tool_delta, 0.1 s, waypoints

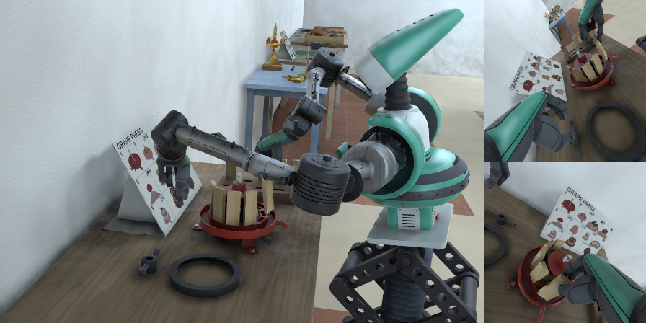R 93 499 1381, 2 100 1, -88 1 47, 7, tips 16 41 124, 21 64 127, 3 63 127, -10 40 66, -21 39 60. L -124 485 1161, 0 100 0, 3 0 -100, 28, tips 15 -26 124, 23 -68 125, 6 -69 125, -10 -40 67, -22 -39 60. Base. Camera 697, 1 32 95, 100 -4 0

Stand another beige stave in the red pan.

R502506522500501500493t500511496i501497499m500495498r500501500l500500498 L500499500500500500501t500500500m499500500r500499500l500500500 B500500499
